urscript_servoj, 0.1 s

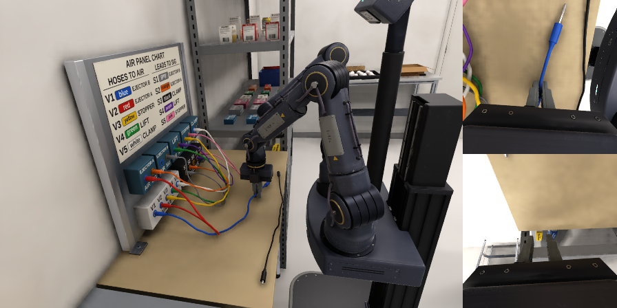R joints -53 11 -36 123 -52 74 127, 343 -287 956, 6 -61 -79, 100 9 0, 23. L joints -61 35 -34 112 6 47 112, 357 9 870, 0 -6 -100, -100 7 0, 5. Torso joints 431. Base. Camera 212 873 1441, 24 -88 -42, -97 -23 -7
servoj([-0.9281, 0.1998, -0.6352, 2.1407, -0.9001, 1.2949, 2.2234]) # right
rq_move(201) # right
servoj([-1.0708, 0.6117, -0.5943, 1.9568, 0.1089, 0.8178, 1.9582]) # left
rq_move(244) # left
set_torso([0.431])
set_base([0.000, 0.000, 0.0000])

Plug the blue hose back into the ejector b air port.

servoj([-1.0649, 0.6200, -0.5908, 1.9588, 0.1119, 0.8097, 1.9536]) # left
rq_move(255) # left
set_base([0.000, 0.000, 0.0001])
